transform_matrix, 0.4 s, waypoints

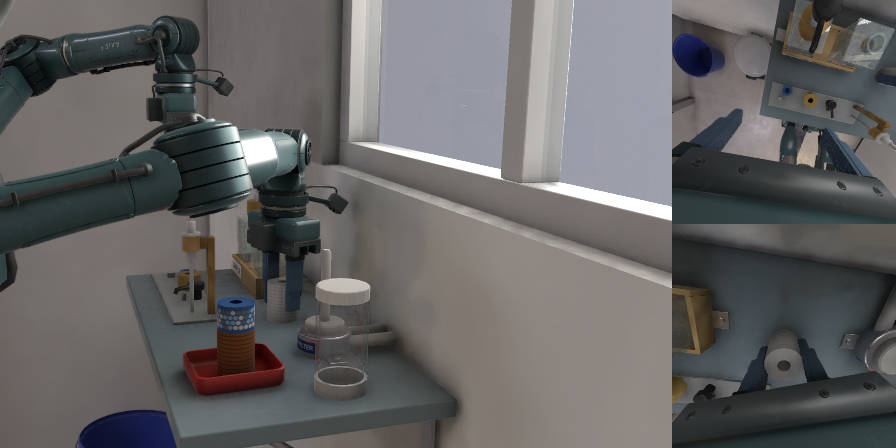R 511 14 30, -1 0 -100, 35 -94 0, 39. L 405 259 189, 0 0 -100, 0 -100 0, 110. Base. Camera 214 -974 338, 35 92 -19, 94 -35 2
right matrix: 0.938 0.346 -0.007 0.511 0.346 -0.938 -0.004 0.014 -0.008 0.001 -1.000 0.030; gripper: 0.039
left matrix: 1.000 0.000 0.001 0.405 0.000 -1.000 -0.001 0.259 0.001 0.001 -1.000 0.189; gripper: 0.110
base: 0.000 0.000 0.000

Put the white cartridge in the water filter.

right matrix: 0.938 0.346 -0.007 0.511 0.346 -0.938 -0.003 0.014 -0.008 0.001 -1.000 0.043; gripper: 0.026
